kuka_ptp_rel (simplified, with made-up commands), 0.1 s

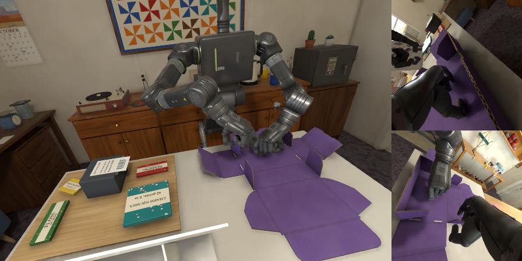R joints 62 32 -51 81 78 -73 -29, 554 -127 101, 3 -1 -100, 43 90 1, 14, tips 17 27 106, 17 68 107, 6 43 74, -10 40 66, -21 39 59. L joints 43 13 -39 82 59 -77 -54, 505 13 0, 18 0 -98, -2 100 0, 30, tips 17 -16 107, 16 -78 107, 6 -43 74, -10 -40 66, -21 -40 59. Torso joints 340. Base. Camera 1023 -314 458, -87 9 -49, 16 98 -10

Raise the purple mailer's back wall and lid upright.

R: PTP_REL {A1 1.18, A2 -2.10, A3 -0.25, A4 -4.39, A5 0.97, A6 -0.39, A7 -5.91}
R: GRIP(3.7)
R: SET_thumb({thumb_x 0.0, thumb_y 5.7, thumb_z -2.2})
R: SET_index({index_x 1.2, index_y -5.6, index_z -2.5})
R: SET_middle({middle_x 0.0, middle_y 0.0, middle_z -2.8})
R: SET_ring({ring_x 0.1, ring_y -0.2, ring_z -3.0})
R: SET_little({little_x -0.1, little_y 0.0, little_z -1.0})
L: PTP_REL {A1 0.05, A2 -0.04, A3 0.00, A4 -0.08, A5 0.01, A6 0.00, A7 -0.03}
L: GRIP(34.6)
